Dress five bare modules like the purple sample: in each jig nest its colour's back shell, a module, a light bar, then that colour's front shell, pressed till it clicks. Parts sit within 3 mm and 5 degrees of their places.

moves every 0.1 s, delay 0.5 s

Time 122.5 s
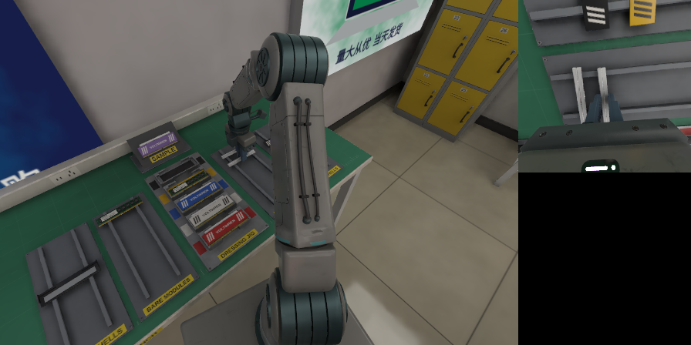C549 R489665410502600500564499423013e516550349

R453494475
R450498474501500499500
R450500474501500499500
R451501474
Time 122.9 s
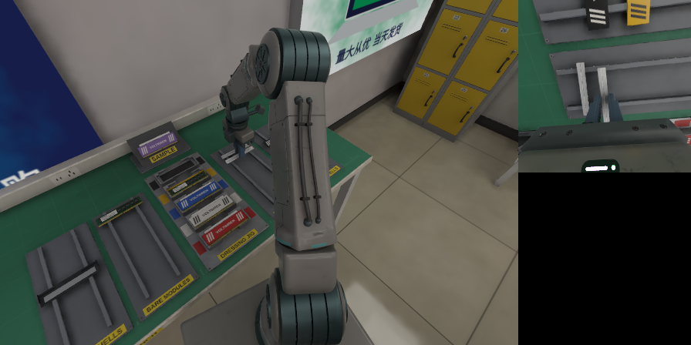C549 R486659409502600501564499423013e514546345

R452502475501500499500
R454504476501500499500
R462508480
R475512487501500499500e484508501
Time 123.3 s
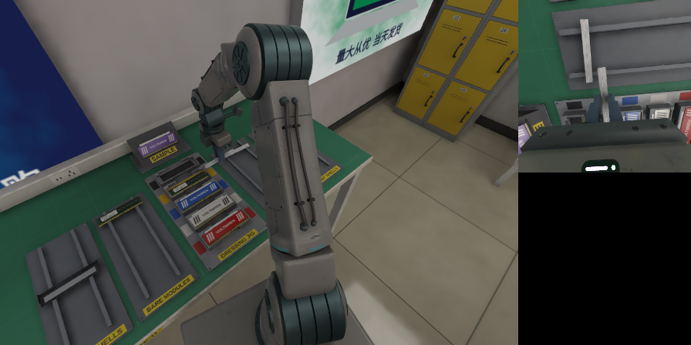C549 R468655400504600502564499423013e506543341

R487512493
hold
hold
hold
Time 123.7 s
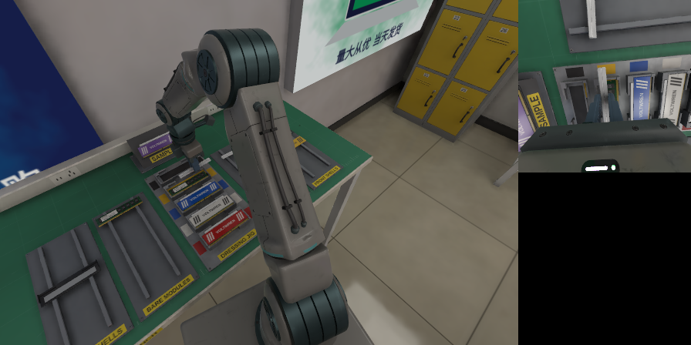C549 R449656390506600504564499424013e494544337

hold
R501503501
R501505501
R500506501
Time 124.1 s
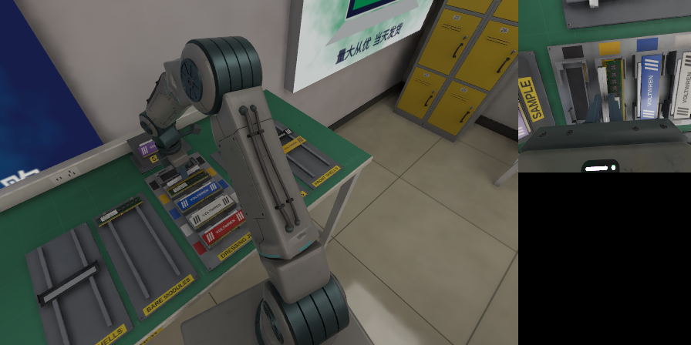C549 R442660386507600505564499424013e489546337

R499505500
R499504499
R500504500499500502500
R500504500497500503500
